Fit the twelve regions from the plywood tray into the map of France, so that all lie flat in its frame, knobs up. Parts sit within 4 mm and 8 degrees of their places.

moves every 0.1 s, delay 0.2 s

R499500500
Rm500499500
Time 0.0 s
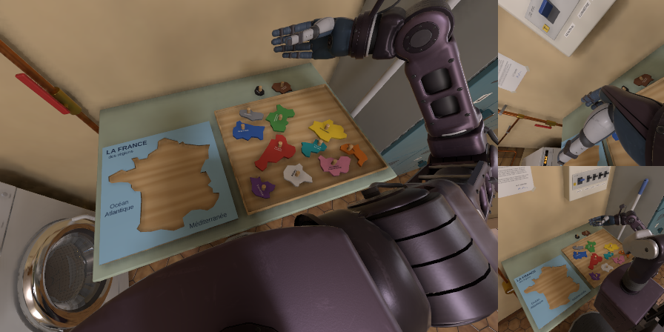C563 R520545340402509485490541591081t513490603i518589604m503590605r489590602l476588586e603573287

Ri498500500m500484499r500491501l500498501
Ri496500500m500463488r500464495l502480506
Ri496500500m501453468r502447473l505455497
Ri497500500m502465463r502458456l506449473
Rm501485474r502481463l503469461
Rr501497482l501490471
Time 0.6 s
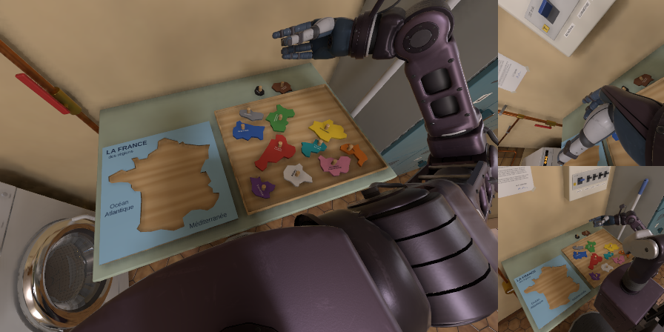C563 R520545340402509485490541591064t513490603i514589604m504544584r490542586l479553589e603573287

Rm500499495r500500496l500500487
Rm500500496r500500496l501500495
R499501501501500499500
R500505509503501497500r500500498
R503513524507502494500r500500499
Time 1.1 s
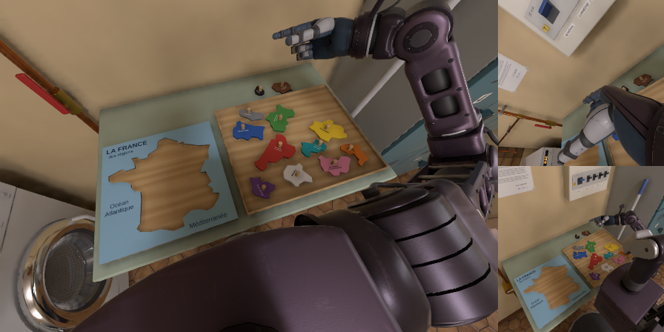C563 R520545341402509485490541591061t513489603i513589604m505537563r492534557l482532551e603573287

R506525538511502489500e494502509
R510538549514502484500
R514550554515502478500
R518559554516501473500e491498514
R522563549515499469500e492496514
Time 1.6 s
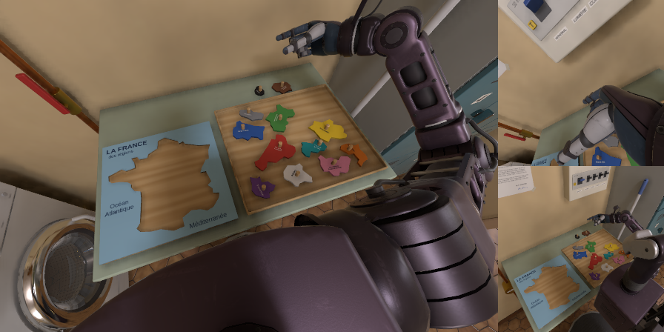C563 R524558359405530491498526597061t513489603i513589604m505537563r492533556l482533550e600573290

R526562541513498468500e493495513
R526553531510497471500e494496510
R522539521508497477500e496497507
R514524511505498485500e498498504
R506510503502499493500
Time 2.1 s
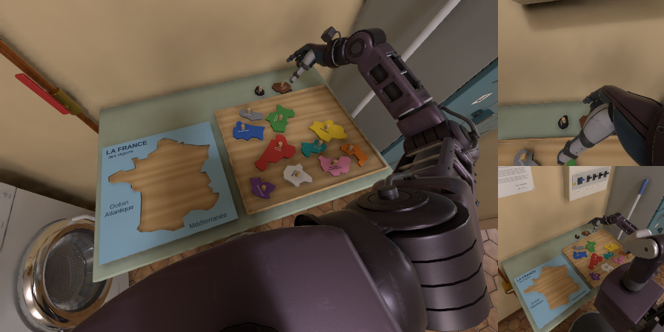C563 R538590381433574499501503600061t513489603i513589604m505537563r492533556l482533550e596572298

R501501500
hold
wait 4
R498499498
hold
hold
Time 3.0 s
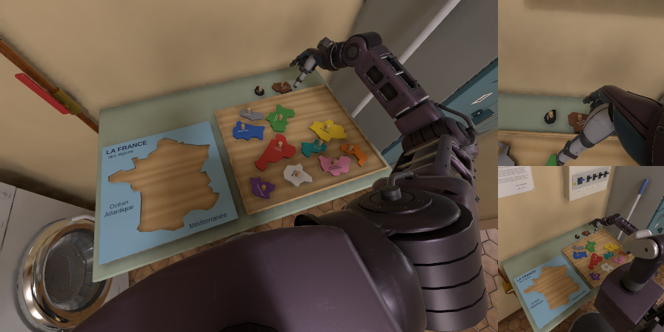C563 R541595383440580500500500600061t513489603i513589604m505537563r492533556l482533550e595572299

hold
R499502503500498498500t500510501i500490501
R499505508500496497500t500512501i500489501
R499510516500492494500t500514501i500486501
R499514523501489492500t500512500i500487500
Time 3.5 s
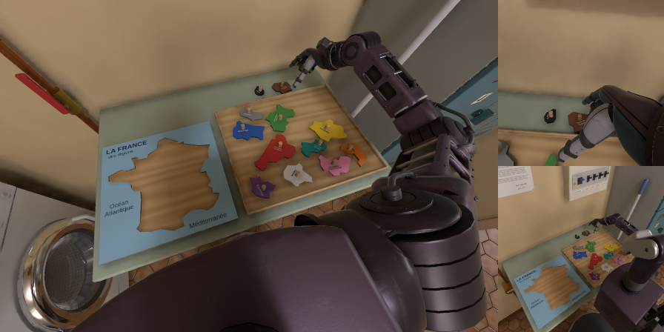C563 R541596384442581498497500600048t513498605i513580605m505537563r492533556l482533550e593572301

R498517526502488491500t500512500i500487500
R498517524502488491500t500512500i500488500
R498515517502491493500t500511500i500489500
R498512510501494495500t500509500i500495500
R499509505501497497500t500498500i500499500
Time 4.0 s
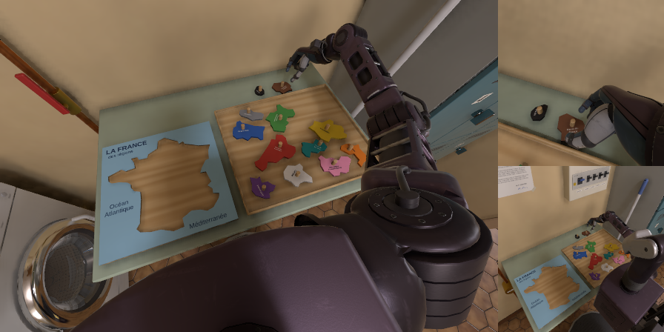C563 R541604396455589489477500597021t513516605i513561605m505537563r492533556l482533550e579573313

R499506502t501506498i501490498m500500499r500500499l500500499
R500503500t500503500i500497500m501500500r500501500l500501500
Rt501512498i501490498m500500499r500500499l500500499
Rt499500501i499503501m500500501r500500501l500500501
hold
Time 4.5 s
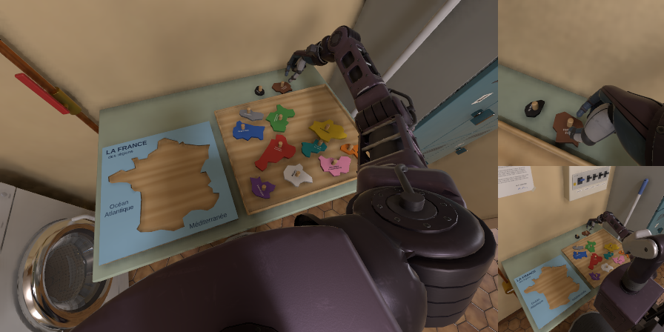C563 R541608398458590488474500596011t513522604i514554605m505536562r492534555l482533550e575573315

Ri499505501
hold
Rr500500499
hold
R499500499
R495505501
R492510503
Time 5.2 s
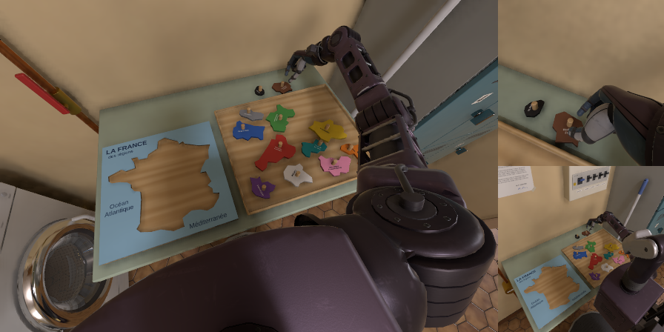C563 R541608398458590489474500597013t512521605i513557605m505537563r492534555l482533550e575573315

R491514503
R492515501t500503500i500499500
R495512499t501507499i501494499m500500498r500500499l500500499
R498508498t500502500i500499500m500500499r500501500
Ri499500500r500500501
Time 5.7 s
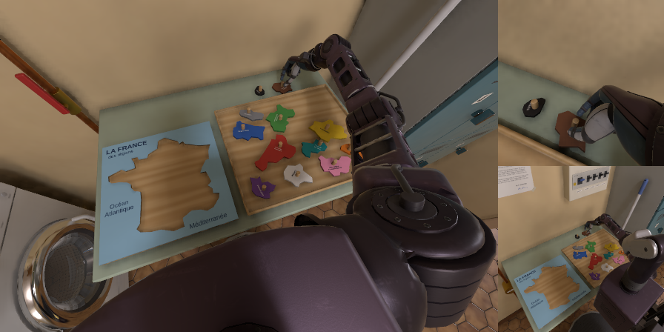C563 R538615399458590488474500597009t513524605i513555605m505537562r492534555l482533550e571576316

Rm500500501r500500501
R499499499t500499500
Rt500506500i501495500
hold
Rt500506500i501495500
Rt500506500i500495500
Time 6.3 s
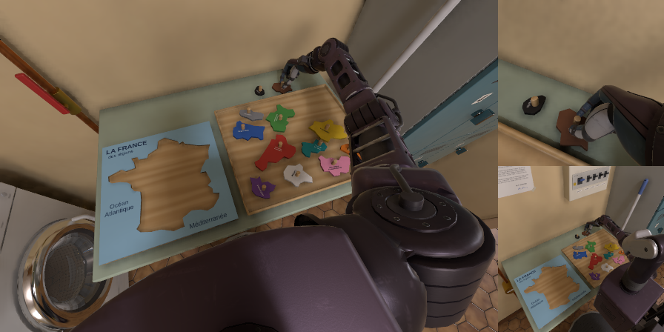C563 R538616399458590489474500597005t513527605i513553605m505536562r492534556l482533550e571576316

Rt500504499i500497499
Rt501508497i501492497m500500498r500500498l501500499
Rt501510496i502491496m500500497l501500498
Rt501511496i502490497r500500497
R499496499m500500497l501500498
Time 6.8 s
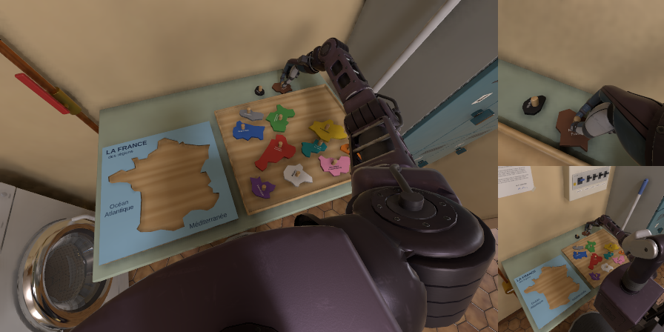C563 R537616399458590489474500597001t513530605i513550605m505537562r492534555l482533549e571576316

R499490499i501490497r500500498l500500498
R500483499t501510497m500500497r500500498l500500498
R500478498
R500479498m500500497r500500498l500501498
R499484499500499500500
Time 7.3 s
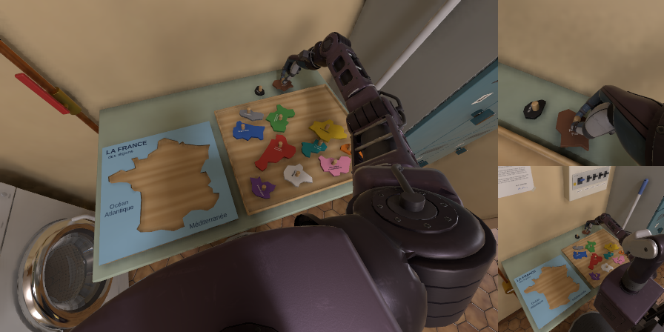C563 R538610399458590489474500597000t512530605i513550606m505537557r492533551l482533546e572574316

R499491499m500500498r500500498l500501498
hold
Rm500501498r500501498l500501499
hold
hold
R499497499
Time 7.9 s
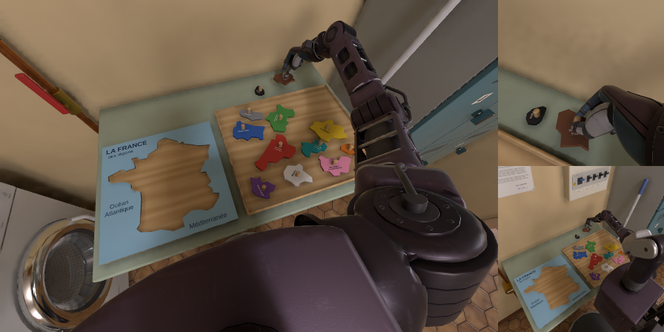C563 R538606399458590488473500596001t512530605i513550606m505538553r492534548l482535543e573573316

R499493499r499501499e501493500
R499487498e502486500
R500481498e501481499
R500476498e500479500
R499473499e501477500
R499477499e501479500
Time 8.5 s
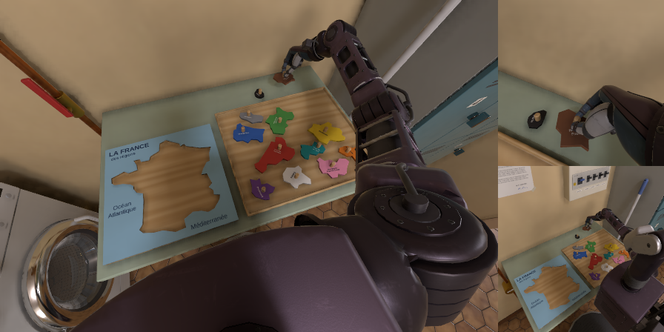C563 R537605399458590488473500596001t512530605i513550606m505538553r491535547l482535543e573572316

R500479499e500481500
R499481498e499482500
R499480498e500480500
R499479499e500479500
R500480499e500480500
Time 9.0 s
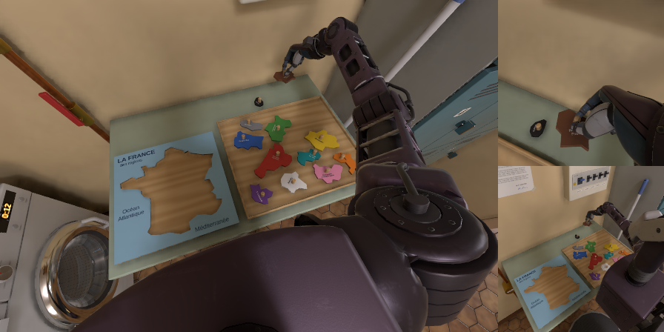C563 R537604399458590488473500596001t512530605i513550606m505538553r491535547l482535543e573572316

R499479499e500480500
R499480498e500481500
R499479498e500481500
R499480498e500481500
R499480499e500481500
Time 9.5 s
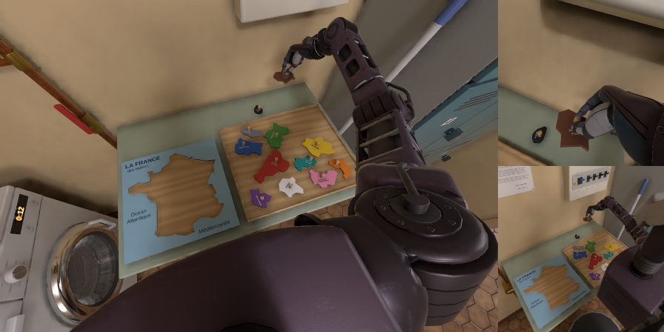C563 R537604399458590488473500596001t512530605i513550606m505538553r491535547l482535543e573571316

R500481499e500482500
R500483499e500483500
R499484498e500484499
R499487498e499484499
R499493498e499490499
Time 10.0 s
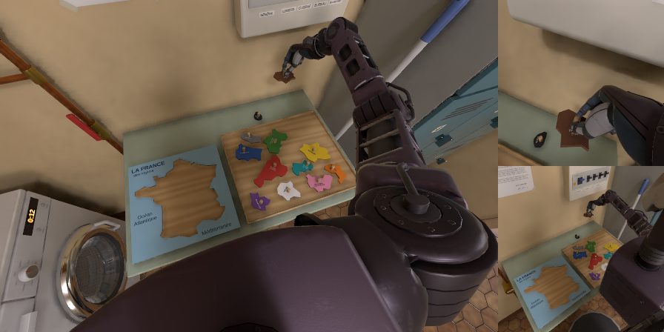C563 R537604399458590488473500596001t512530605i513550606m505538553r491535547l482535543e573570316

hold
hold
hold
hold
R495500496500501500500
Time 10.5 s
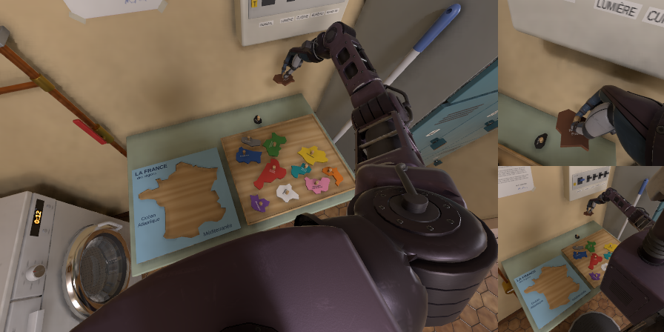C563 R537606399458590488473500596001t512530605i513550606m505538553r491535547l482535543e573572316

R489502491500502500500
R482506485500503500500
R474509479500504500500
R465512472501505500500
R458516467501506500500
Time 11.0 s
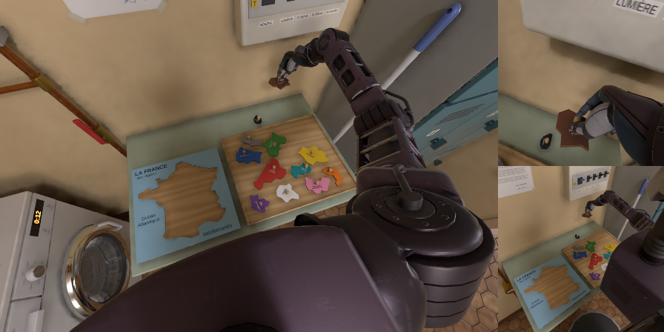C563 R532608395457590490477500597001t512530605i513550606m505538553r491535547l482535543e575575314

R454518464500506501500
R453518464500507501500
R453518464500507501500
R452518464500507501500t502509497r500501500
R453518464500507500500
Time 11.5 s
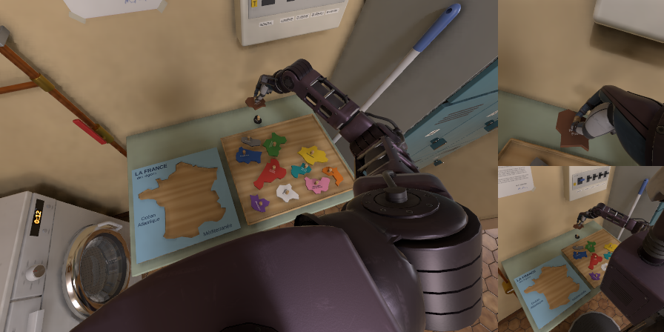C563 R507618376456590496489499599001t512530605i513550606m505538553r491535547l482535543e575588306

R453518464500507500500
R453518464500507500500
R453518464500507500500
R453518464500507500500
R453519464500507500500e460520484
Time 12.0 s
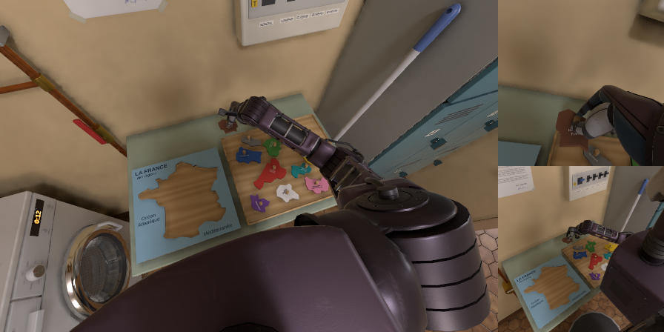C563 R481628358456590502503499600001t513530605i513550605m505538553r491536547l482535543e558603300

R452519464500507500500
R453519464500507500500
R455518465500506500500
R457519467500506499500
R463520472500505499500e464504482
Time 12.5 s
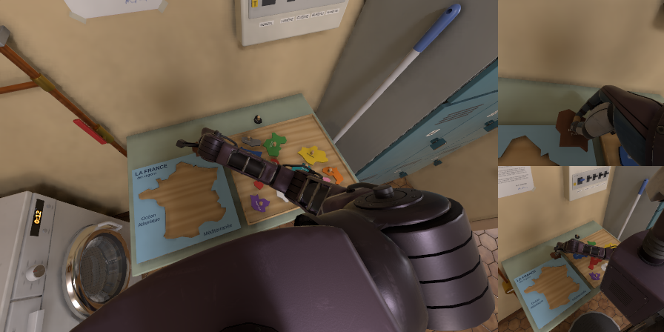C563 R459637342456589507514499599001t513530605i513550605m505538553r491536547l482535543e540611292

R472520478500504500500e474501486
R482518486500503500500e483501489
R490516491e489501492
R495512495e495501496
R498509498
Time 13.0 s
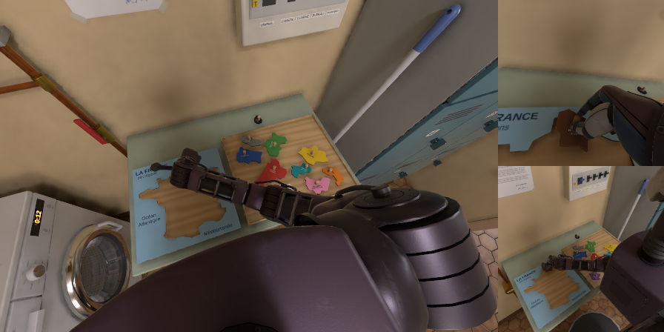C563 R444648331457590510522499598001t513530605i513550605m505538553r491536547l482535543e523613283

hold
R500502500
hold
R500500499501501500500
hold
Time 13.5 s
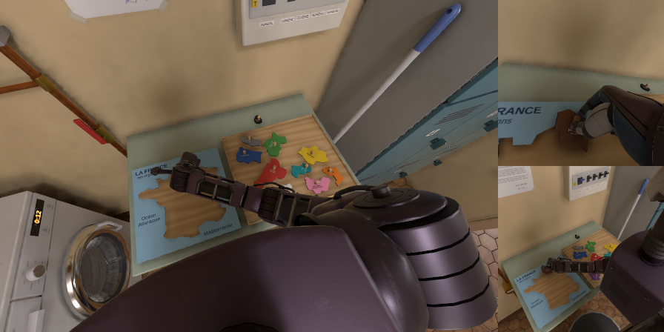C563 R443651330457590510522499598001t513530605i513550605m505538553r491536547l482535543e522614281

hold
hold
R500500500499500501500
R501501500499500502500
R501503500500500502500
R500504499
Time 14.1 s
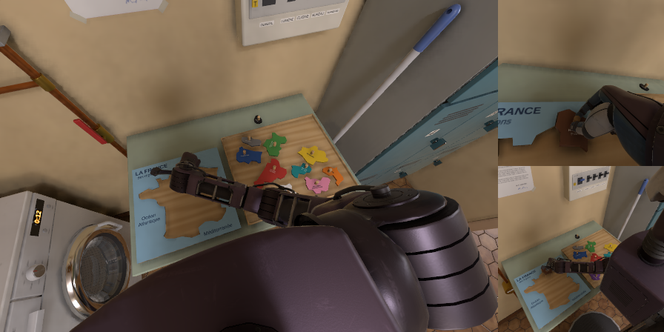C563 R443651330457590511523499597001t513530605i513550605m505538553r491536547l482535543e522614281

R500506499
R499506500
R499504502
R498502504
R498501505
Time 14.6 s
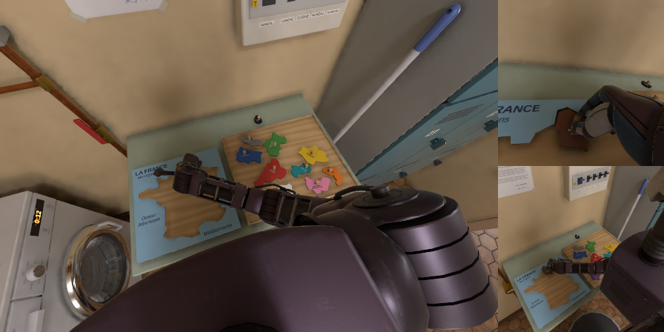C563 R443654330455589511523500597001t513530605i513550605m505538553r491536547l482535543e522614281

R498500504
R499500502t500509497i502489496
R499501501
hold
hold
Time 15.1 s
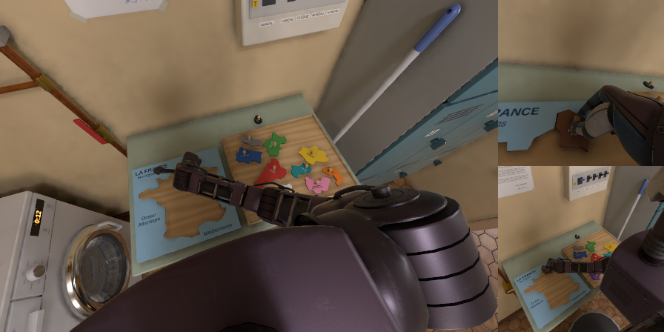C563 R443654332455589511523500597001t513529605i514549605m505538553r491536547l482535543e521613282

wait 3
R500501500
hold
hold
Rt501508498i501493498
Rt500503499i500498499
R500500500t500499500i500501500
Rt500497500i500503500
Rt500496500i500504500
hold
Rt500497500m500500501r500499501l500500501
Rt500499500i499501500m500499505r500499504l500499503
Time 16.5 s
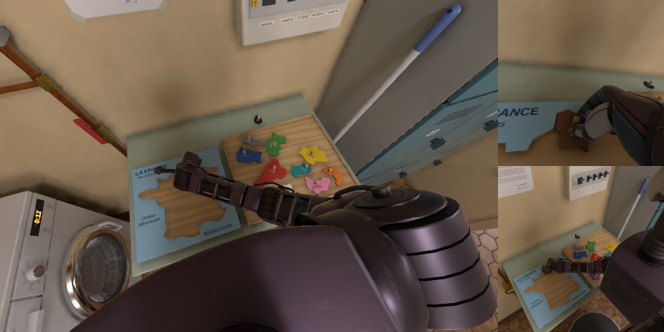C563 R443654332455589511523500597006t513526605i514551605m505538553r491536547l482535543e521613281

R499499500t500497500i499504500m500498506r500499503
R499494500m500498504r500498503l501498503
R501487499m500499503r500498503l501499503
R507479496500501500500m500500502l501499502
R515475491500502501500m500500502e516504499
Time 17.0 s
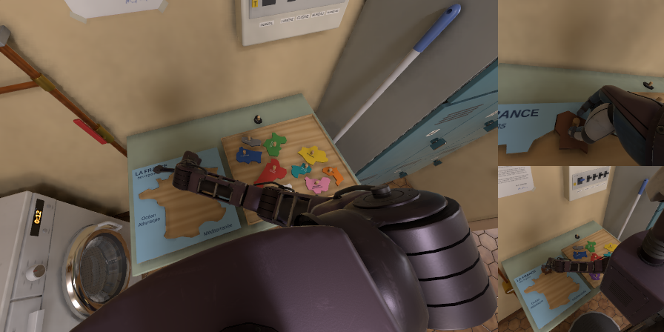C563 R443652332455589511523500597012t513521605i513557605m505536559r491533552l482533547e522613282

R531482482500505501500r500500502l500500502e529509491
R545493474500507502500m500501502e538515473
R554498469501508503500e541517454
R556500468501509502500r500501501e541513446
R556501468500510501500e539507442
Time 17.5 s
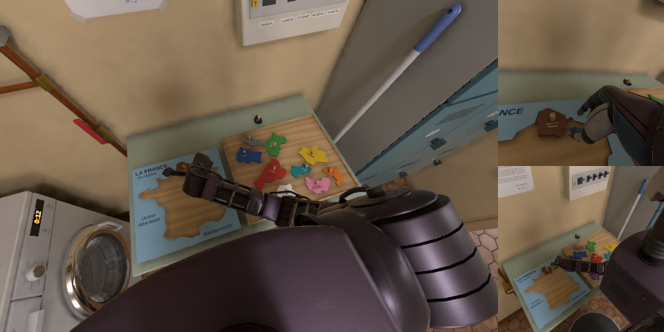C563 R458644324454587514530500595013t513521605i513557605m505536561r491533555l482533550e533617276

R555502468500509501500e533501434
R555502469501509500500e533495436
R555501469501509499500e534487441
R554501469500509499500e532480440
R553501470500509499500e529474441
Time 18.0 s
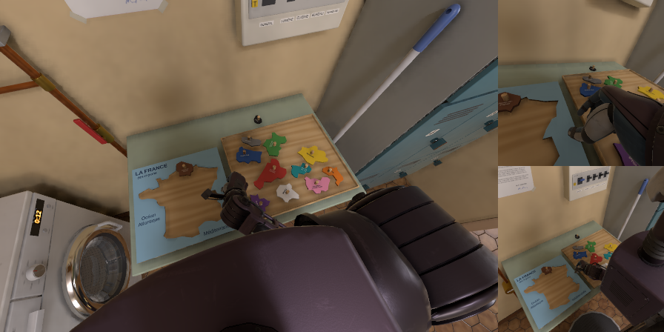C563 R488644308455586522545501589013t513521605i513557605m505536562r492534555l482533550e553620245

R546502474500508499500
R538504479500507500500
R528506485500505500500
R519507489500504499500
R510508494
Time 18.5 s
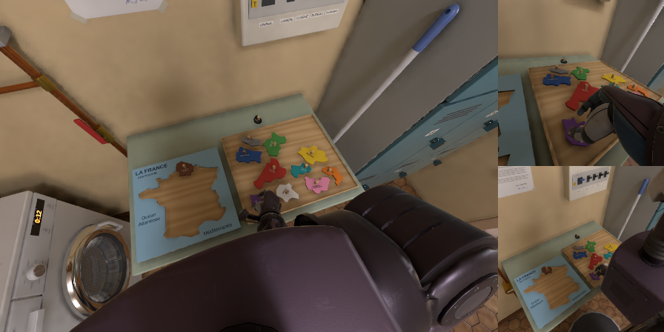C563 R512645294458586528557501582013t513521605i513557605m505536562r492534555l482533550e569608220

R504508497500501500500
R501505499
R500502500
hold
hold
